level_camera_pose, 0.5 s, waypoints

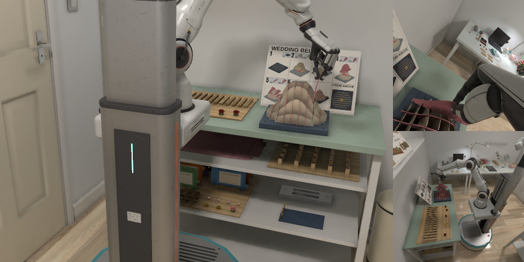R 509 404 1747, -7 100 2, 91 7 -40, 0, tips 22 57 176, 24 75 178, 9 64 89, -15 61 79, -31 60 72. Base. Camera 1372, 1 35 94, 100 -2 0
R627601687493600502591507460000t500500500i500500500m500500500r500500500l500500500 B500500500

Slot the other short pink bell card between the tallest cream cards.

R627609687493600502591507459000t503511497i502488496m500500501l501499501
